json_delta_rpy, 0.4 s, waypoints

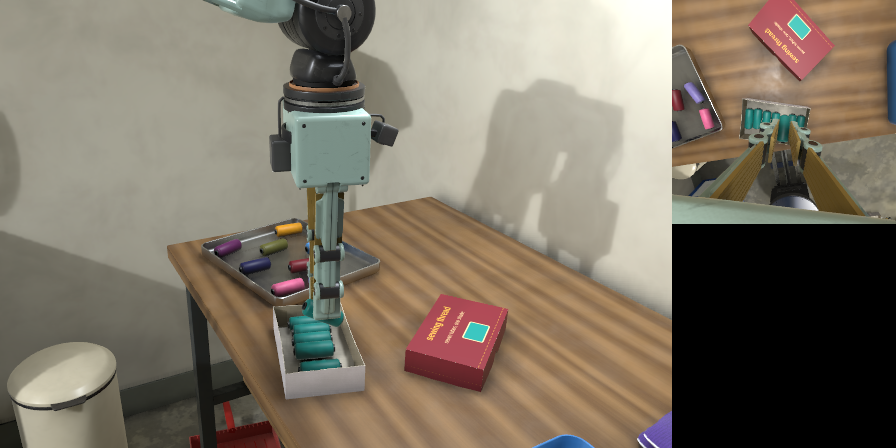R 1048 -83 109, 1 0 -100, -29 -96 -1, 21. Base. Camera 747 -680 484, 43 82 -38, 89 -46 1

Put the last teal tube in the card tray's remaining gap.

{"arm": {"position": {"x": -0.9, "y": 0.7, "z": -24.0}, "rotation": {"roll": -0.2, "pitch": 0.1, "yaw": 0.0}, "grip": 0.11}, "base": {"forward": 0.2, "left": 0.0, "turn_left": 0.0}}
